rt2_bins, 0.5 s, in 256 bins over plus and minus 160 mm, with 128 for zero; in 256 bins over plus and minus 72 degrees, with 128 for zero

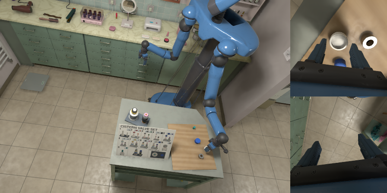R 335 -389 897, 0 0 -100, 0 100 0, 94. L 309 681 909, 0 0 -100, 100 5 0, 60. Base. Camera 1170 714 2287, -38 -41 -83, -86 49 15

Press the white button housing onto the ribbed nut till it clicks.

0 128 128 128 128 128 128 0 129 128 102 128 128 128 93 128 128 128
